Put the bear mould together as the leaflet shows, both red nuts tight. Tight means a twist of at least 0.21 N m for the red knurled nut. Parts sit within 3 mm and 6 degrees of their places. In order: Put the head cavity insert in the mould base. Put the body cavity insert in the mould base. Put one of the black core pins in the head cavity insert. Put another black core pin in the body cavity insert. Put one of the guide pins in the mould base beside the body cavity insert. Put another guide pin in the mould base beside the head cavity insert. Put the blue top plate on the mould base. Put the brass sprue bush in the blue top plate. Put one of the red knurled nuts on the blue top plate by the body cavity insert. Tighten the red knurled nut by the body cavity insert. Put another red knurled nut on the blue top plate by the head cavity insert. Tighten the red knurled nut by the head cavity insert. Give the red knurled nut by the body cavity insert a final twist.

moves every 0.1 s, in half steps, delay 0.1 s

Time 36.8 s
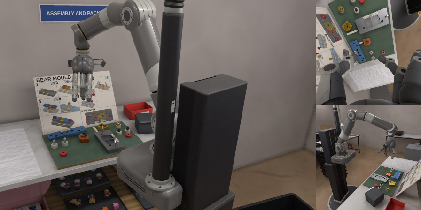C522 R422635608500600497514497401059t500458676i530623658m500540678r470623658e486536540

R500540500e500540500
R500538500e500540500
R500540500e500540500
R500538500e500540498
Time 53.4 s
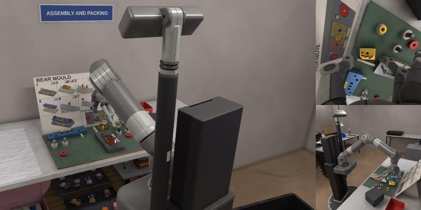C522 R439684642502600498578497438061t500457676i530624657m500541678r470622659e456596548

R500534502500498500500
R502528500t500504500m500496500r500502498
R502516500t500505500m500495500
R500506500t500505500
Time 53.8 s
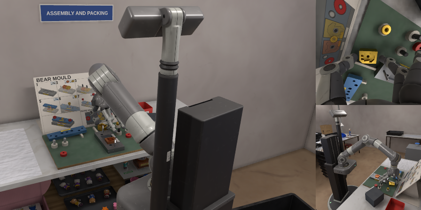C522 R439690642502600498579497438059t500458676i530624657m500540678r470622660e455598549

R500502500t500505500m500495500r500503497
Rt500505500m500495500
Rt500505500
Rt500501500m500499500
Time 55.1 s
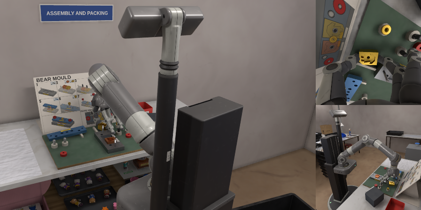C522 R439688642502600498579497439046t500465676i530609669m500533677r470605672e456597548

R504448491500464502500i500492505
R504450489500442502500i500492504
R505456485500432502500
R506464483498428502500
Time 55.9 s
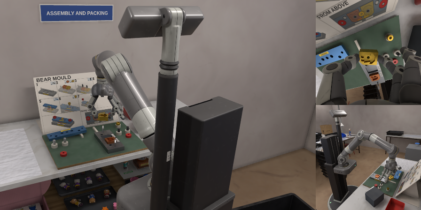C522 R441672636501600499597500524046t500465676i530595676m500533677r470603673e470582544

R504484482498428502500
R506486483500428502500
R506490483500426502500
R505490485500426502500
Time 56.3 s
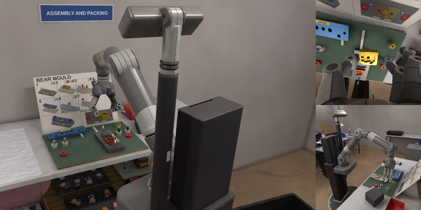C522 R442669632500600498569501572046t500465676i530595676m500533677r470603673e476578543

R506492483500428502500
R506492483500428502500
R506494483500428502500
R506496483500426502500
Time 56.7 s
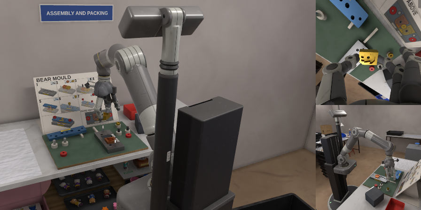C522 R443668629500600499519501598046t500465676i530595676m500533677r470603673e482574542

R504496480500426502500
R506498481500428502500
R506500483500428502500
R508502483500426502500
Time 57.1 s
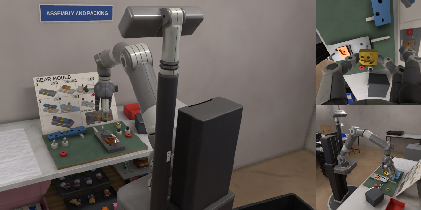C522 R444668625499600498464501593046t500465676i530595676m500533677r470603673e487571541

R506502481502426502500
R504504480502426502500
R506504483500428502500
R506508483500428502500
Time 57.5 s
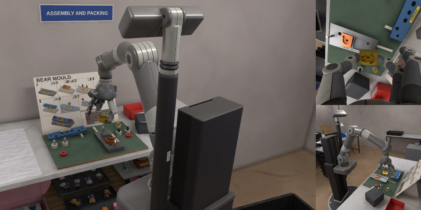C522 R445669621498600499419499559046t500465676i530595676m500533677r470603673e492569539

R508510481502426502500
R506510481502426502500
R506514481502428500500
R507522479502428500500
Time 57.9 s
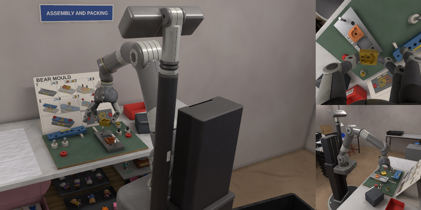C522 R447672617498600498400498506046t500465676i530595676m500533677r470603673e495567538

R507526479502430502500
R506530481502436502500
R505530485500456500500
R504526489500476500500
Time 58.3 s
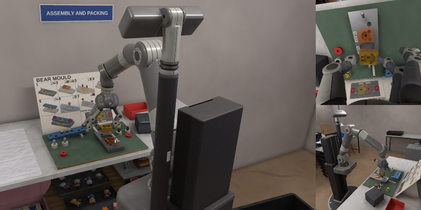C522 R448679612498600499410497457046t500465676i530595676m500533677r470603673e497567538

R501514494
R500502498500498500500
hold
R500498500
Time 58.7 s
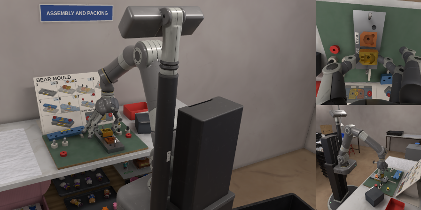C522 R448682611498600498413497450046t500465676i530595676m500533677r470603673e497567538

R500500500502500500500
R502504498508500500500
R502508498515500499500
R502510498513500499500
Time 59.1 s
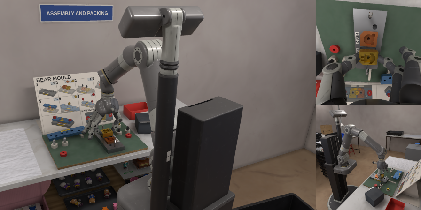C522 R448683611498600504413500450046t500465676i530595676m500533677r470603673e498566536

R500508500
R500504500
R500502498
hold
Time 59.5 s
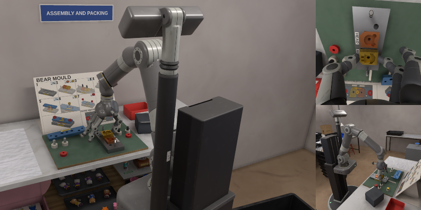C522 R449685611498600507413502450046t500465676i530595676m500533677r470603673e497566536

R499500496
R500502498494500501500
R500502502487500501500e490510518
R499504504487500503500
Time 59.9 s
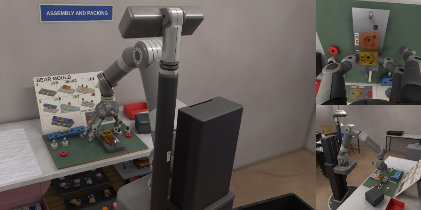C522 R449685611498600502413499450046t500464676i530595676m500533677r470603673e496567538

R499504504491500502500
R500502502496500501500
hold
hold
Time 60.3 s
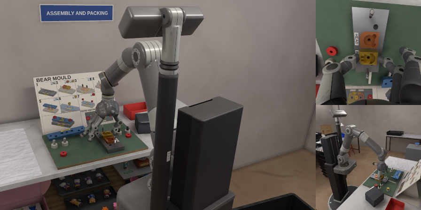C522 R448686612497600498413497450046t500465676i530595676m500533677r470603673e496568540

R500498500
hold
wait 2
R500500500t500513497m500480495r500503498
R500502500t500502500m500496500r500501500
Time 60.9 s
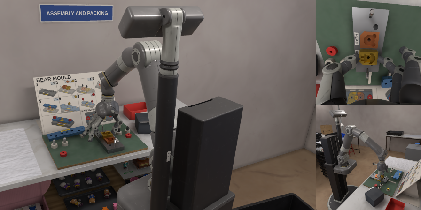C522 R448686612497600498413496450046t500465676i530595676m500533678r470603673e496568540

R500504500t500499500m500501500
Rt500497500m500502499
Rt500495500m500502499
Rt500494500i500505498m500504499r500504498
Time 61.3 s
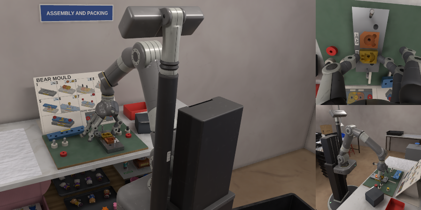C522 R448686612497600498413497450050t500463675i530595676m500536678r470604673e496568540

Rt500493500i500515492m500504500r500512492
Rt500493500i500522488r500515489
Rt500497500i500520488
Ri500516489r500506496
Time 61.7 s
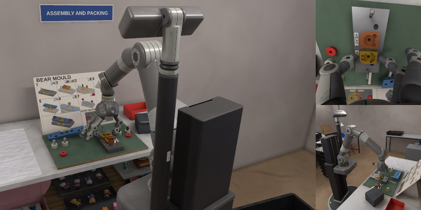C522 R448686612497600498413496450060t500457675i530615665m500540678r470615665e496568540

Ri500509492r500505496
Ri500506495r500505496
Ri500503497r500507494
Ri500502498
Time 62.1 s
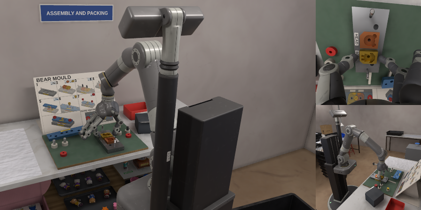C522 R448686612497600498413496450060t500457675i530624657m500540678r470622659e496568540

hold
Rt500501501i500503497r500502498
Ri500503497
hold
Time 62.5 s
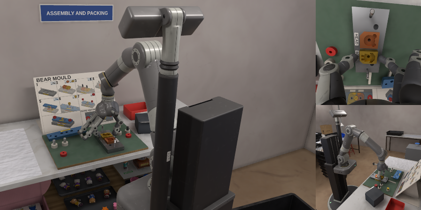C522 R448686612497600498413496450060t500457676i530621660m500540678r470623658e496568540

Rr500502498
R502500500
Ri500503497
hold
Rt500500499
Rt500499499i500503497
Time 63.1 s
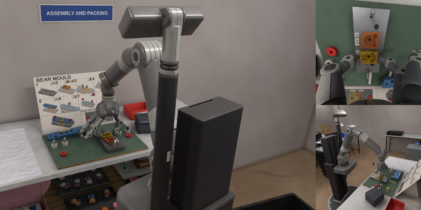C522 R449686612497600498413496450059t500458676i530619662m500540678r470623659e496568540

Ri500503497
R500496500i500503497
R500490500i500503497
R500482500
R500478498t500502501i500508493m500498501r500502498
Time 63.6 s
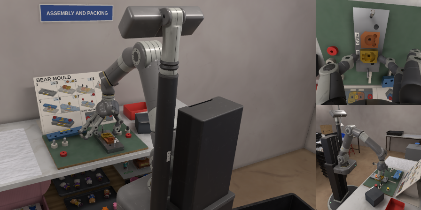C522 R449684612497600498413496450060t500457675i530616664m500540678r470623659e496568539

R502474502500516498500t500510501m500490501
R503470507502536498500t500511500m500489500
R507472508507556497500t500512500m500488500
R509478508509570498500t500513500m500488500
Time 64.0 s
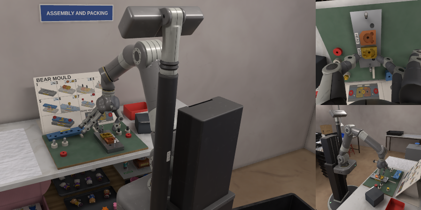C522 R449678613498600501403498474041t500466676i530621660m500530678r470622660e497566536

R506484509509574498500t500502499m500496499
R508488510508576500500t500508498i500501499m500487496r500500499
R508490510510576500500t500505500i500503497m500497500r500503497
R508492510512576502500t500507499i500502498m500490498r500502498
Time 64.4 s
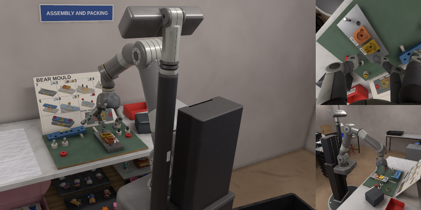C522 R451675615501600508405499531022t500474675i530621661m500519676r470619662e496565532

R506494509511576504500t500499501i500504496m500503502r500505495
R508494510511576504500t500502499m500497499
R508494510513576507500t500500501m500504502
R508496510514576509500
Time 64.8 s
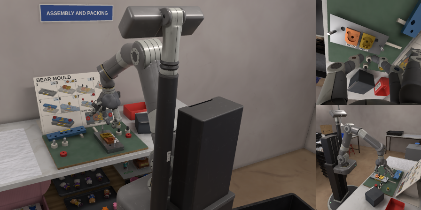C522 R453674618505598517444489582020t500476675i530620661m500519677r470619662e495565529

R508498510514576509500m500503501r500505496
R508498510514576511500
R508500510516574512500
R508500510516574514500r500504496
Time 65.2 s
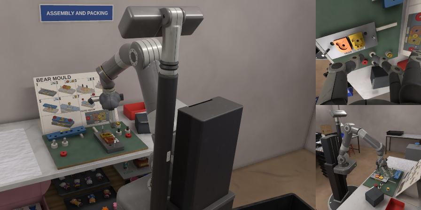C522 R455674620508597523492477597022t500476676i530620661m500521678r470622659e494564527

R506502509517574516500
R508502512517572516500
R508502510519572518500r500504496
R508504510518572520500r500503497
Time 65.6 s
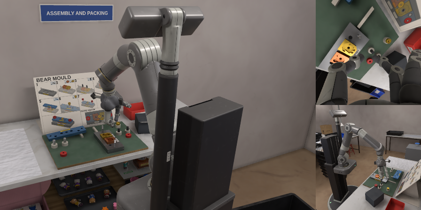C522 R457674623511595531548468582022t500476676i530620661m500521678r470621660e492564524

R508504510518572520500
R510504512520572523500
R510506512521572525500
R510508510521570525500r500503497e475506484
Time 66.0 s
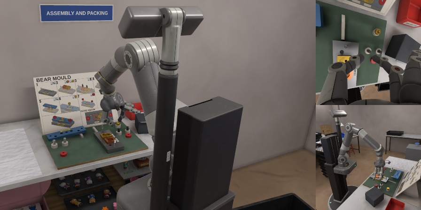C522 R459675625513592538588472539022t500476676i530620661m500521678r470620661e490565522

R508510512521568525500
R508514512521568527500
R510516512519558525500r500503497
R510520512516546520500
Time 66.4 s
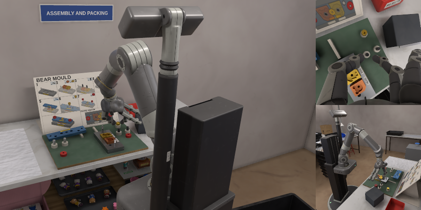C522 R461678628516588544599488488022t500476676i530620661m500521678r470619662e483567519

R505516507510526512500r500503497
Rr500506494
R500498500500502500500
R500498500
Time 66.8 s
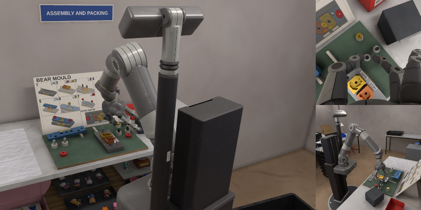C522 R462680629517587546597494476022t500476676i530620661m500521678r470618663e480568519

hold
hold
R500512500500496500500
R500526500
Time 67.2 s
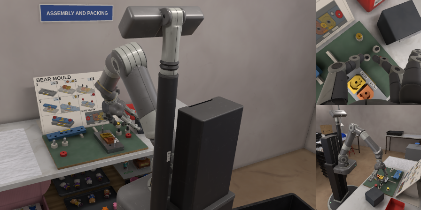C522 R461681629516587546597494476022t500476676i530620661m500521678r470619662e480568519

R500532500500496500500
R500530500t500503500m500498500
R500520500t500505500m500495500
R500510500t500505500
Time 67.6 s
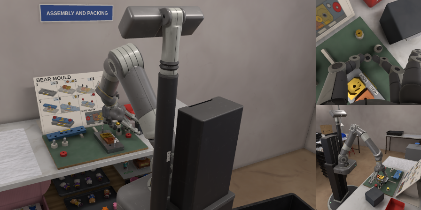C522 R461687629516587546597494478019t500478676i530620661m500520678r470619662e477570521

Rt500505500m500495500
Rt500505500m500495500
Rt500505500m500495500
Rt500501500m500499500
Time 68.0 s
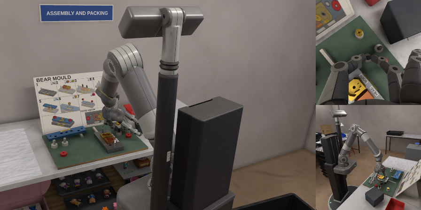C522 R461687629516587546597494478009t500483676i530620661m500515678r470619662e477570521

Rt500506497i500503497m500490496r500505496
Rt500514494i500500499m500479490r500501499
Rt500521490i500496503m500469483r500497502
Ri500494504m500470484r500493506
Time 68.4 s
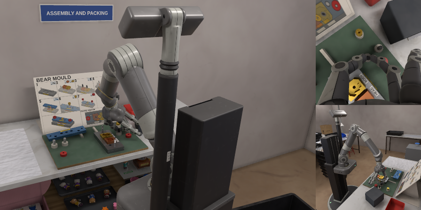C522 R461687629516587546597494478006t500485675i530614666m500513677r470615665e477570521

Ri500495504m500470484r500493505
R500494500i500497502r500496503
R500486500i500499500r500497502
R500478500i500499500r500495503
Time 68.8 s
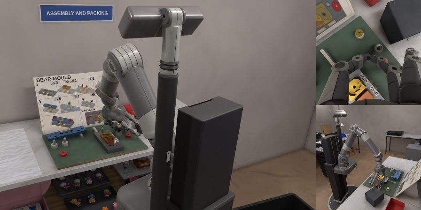C522 R461686629516587546597494478005t500485675i530609670m500513677r470611669e477569521

R500474500i500497502r500497502
R500470492500496500500i500493504r500497502
R498468479500490498500r500496502
R493470458500478498500i500496502r500498501
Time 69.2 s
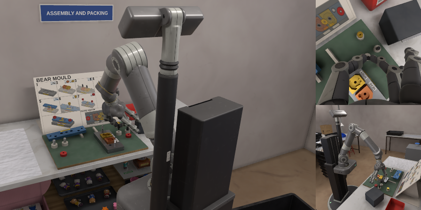C522 R461680627514587547598494482005t500485675i530603673m500513677r470606671e483566517

R488474440500466500500i500497501r500498501
R487482426500458500500i500497501r500497501
R486492419500456500500
R486502423498460500500i500496502r500497502
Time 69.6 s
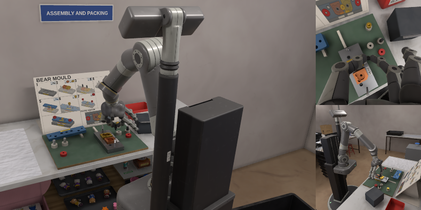C522 R458676612500587549599494512005t500485675i530599674m500513677r470602673e505559511

R489508434498466500500i500495502r500495502
R492512451498476500500
R493512466500486500500r500498501
R496508481r500497501
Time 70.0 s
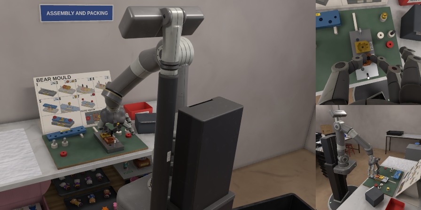C522 R455678600490587548595493531005t500485675i530594676m500513677r470597675e518558511

R499504494498498502500
hold
hold
R498508500500502500500
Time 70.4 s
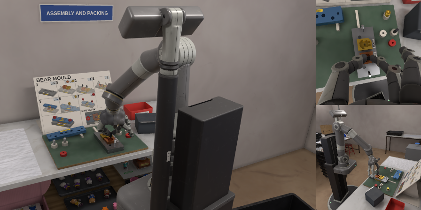C522 R455678599489587547595494532005t500485675i530594676m500513677r470594676e519558512

R498514500
R498514500500502498500
R500510500
R500508500
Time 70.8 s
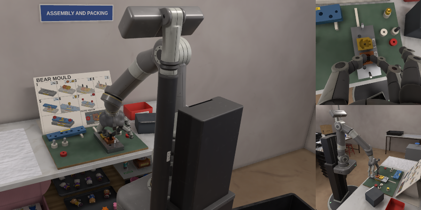C522 R455681599491587548595493530005t500485675i530594676m500513677r470594676e514558511

R500508500
R500508500
R500508500
hold
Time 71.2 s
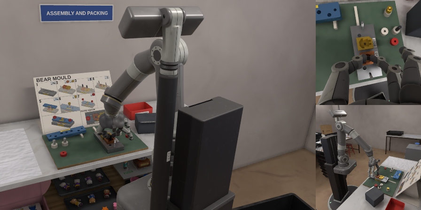C522 R455683599491587548595493530005t500485675i530594676m500514677r470594676e512558511

hold
Rt500514494m500477489
R500500500t500505498m500492497
Rt500499500m500501500
Rt500498500m500502500
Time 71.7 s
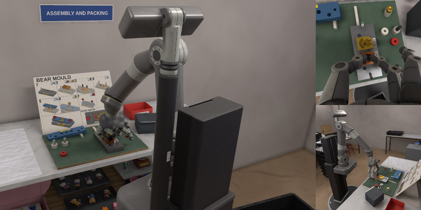C522 R455683599491587548595494530007t500485675i530594676m500515678r470594676e512558511

Rt500496500m500502500
R500500500t500495500m500503499
hold
Rt500496500
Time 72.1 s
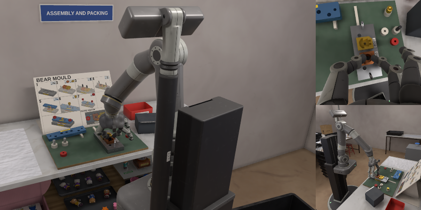C522 R455683599491587548595493530014t500481675i530594676m500518677r470594676e512558511

R500498500t500497500m500501500
R500494500t500497500
R500488500t500499500i500509496r500509496
R500482500t500499501i500517491m500501501r500519490
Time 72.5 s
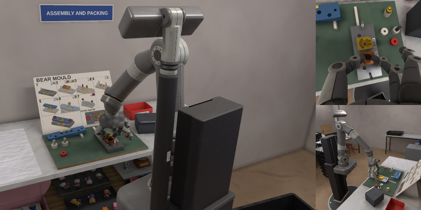C522 R455681599491587548595493530018t500478675i530595676m500519677r470596676e514558511

R502480502t500499501i500520488m500502501r500523486
R505480513502508500500i500516490r500519487
R513480527502516500500t500499500i500514489r500512491
R519484543502526500500i500511492m500501500r500508493
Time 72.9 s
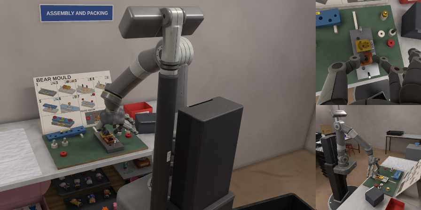C522 R456677602493587549597493525020t500477676i530616664m500521678r470620661e516558511

R525490556502534500500i500508494
R530494570502540500500r500502498
R536498579504544501500i500501499r500503497
R538504580504546499500r500503497
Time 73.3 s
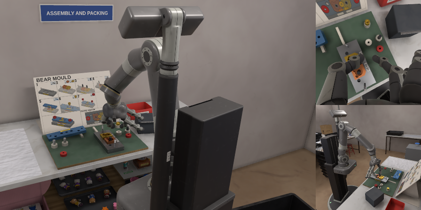C522 R464675617508586550600494495021t500477676i530624658m500521678r470620661e500560512

R535510575504542499500r500505496
R529512565504534499500r500503497
R525514554504526499500
R518514539502518500500r500505496
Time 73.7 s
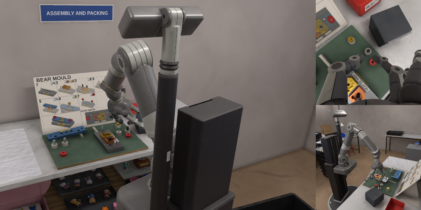C522 R471678632522585548595494468022t500477676i530624657m500521678r470620661e482567519

R511514525502510500500r500505496
R508508512
R501502504
hold
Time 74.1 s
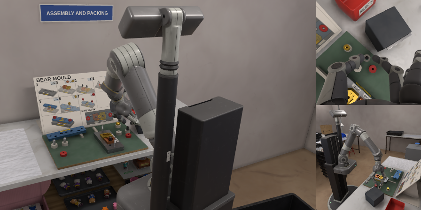C522 R472680635524585547593494464022t500477676i530624657m500521678r470624658e478569522

hold
R500514500500498500500
R500528500500496498500
R500532502500496498500
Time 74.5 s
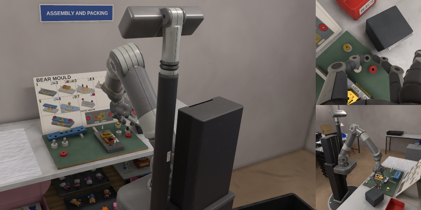C522 R472683635524585548593494465022t500477676i530624657m500521678r470625657e477570523

R500528500t500504500m500496500
R502518498m500495500
Rt500504500m500495500
R498500500t500504500m500495500
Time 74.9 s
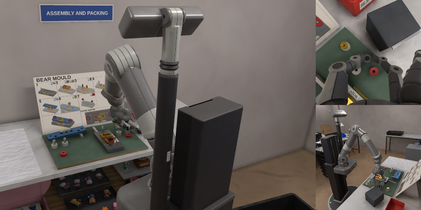C522 R472687635523584548594493466014t500480676i530624657m500517678r470625657e475571524

Rt500504500m500495500
Rt500504500m500495500
Rt500499500m500499499
Rt500507497i500497502m500488495r500498502
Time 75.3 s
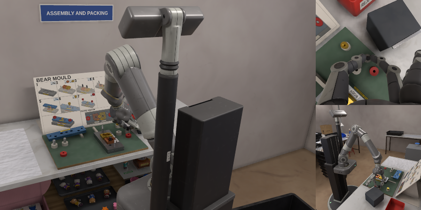C522 R472687635523584548594494466010t500482676i530624657m500514678r470625657e475571524

Rt500514494i500493506m500477489r500495505
Rt500521491i500493506m500470484r500493506
Ri500492506r500492507
Rt500520491i500492506m500471485r500492506
